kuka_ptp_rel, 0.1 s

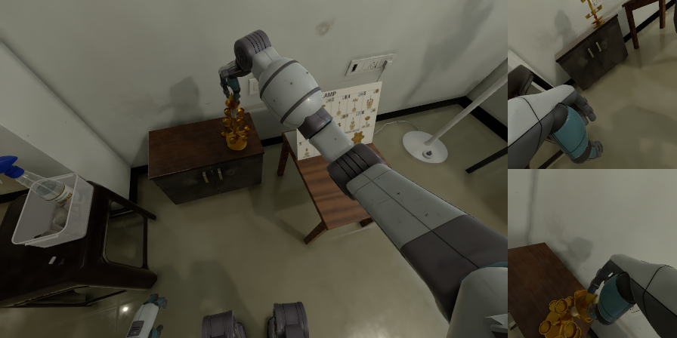R joints 84 13 -37 79 33 -74 7, 919 -2 705, 1 0 -100, 88 47 1, 8, tips 16 39 153, 29 79 155, 9 56 87. L joints -22 15 9 116 21 -23 -4, 200 339 336, -1 0 -100, -100 0 1, 45, tips 21 -25 153, 30 -91 154, 6 -91 154. Torso joints 280. Base. Head -7 58. Camera 246 -8 1214, 52 -6 -85, -12 -99 0

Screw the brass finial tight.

R: GRIP(0.0)
R: SET_thumb({thumb_x 0.9, thumb_y 0.2, thumb_z 0.0})
L: GRIP(45.6)
